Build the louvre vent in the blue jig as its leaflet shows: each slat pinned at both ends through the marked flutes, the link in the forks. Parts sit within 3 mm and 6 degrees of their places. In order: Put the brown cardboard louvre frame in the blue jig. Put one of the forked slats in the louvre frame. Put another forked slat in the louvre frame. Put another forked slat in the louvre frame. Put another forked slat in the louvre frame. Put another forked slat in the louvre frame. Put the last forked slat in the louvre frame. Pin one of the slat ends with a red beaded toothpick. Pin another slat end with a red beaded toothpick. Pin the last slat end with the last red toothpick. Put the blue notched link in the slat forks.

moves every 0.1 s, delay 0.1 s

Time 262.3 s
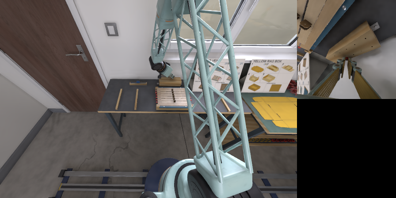C550 R567654452556570544438500578011e531490361 E500550

R500480500
R500465499
R501458500
R504462497498502502500
R508474493496503505500
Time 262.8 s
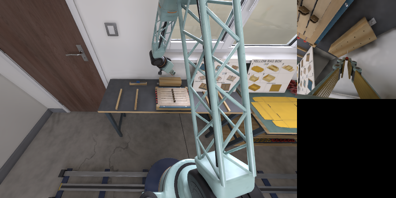C550 R567642452555570544438500578011e533482353 E500550

R515487487494505508500
R520495480492507511500
R524501477490509514500
R525503475489510516500
R525504475489509516500
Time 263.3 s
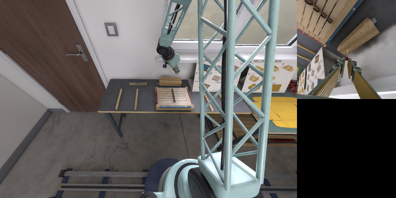C550 R575635444548582532446499584011e544473344 E500550

R525505475490509516500
R526507473490509517500
R528507471490509518500
R529509468490509519500
R530510466490510520500
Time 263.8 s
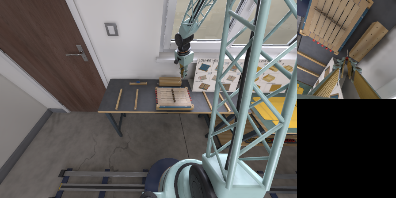C550 R588637430526596511460500592011e562469340 E500550

R530511464491510521500
R530512462492510522500
R530513461493510523500
R529514460494509523500
R528515460494509523500
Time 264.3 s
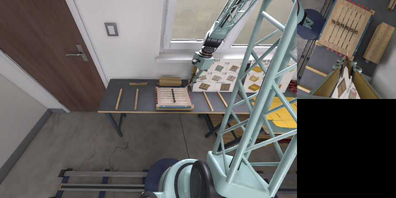C550 R603642411491600498476500597011e587471338 E500550

R526515460495509523500
R525516460496509523500
R523516459497509523500
R520516461498508521500
R517515465498507519500
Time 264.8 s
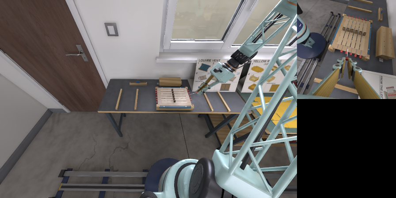C550 R615650390452588497492499600011e617480335 E500550

R513516470498506516500
R510518476498504513500
R504522484498502509500
R500523491498501504500
R498518497499501501500
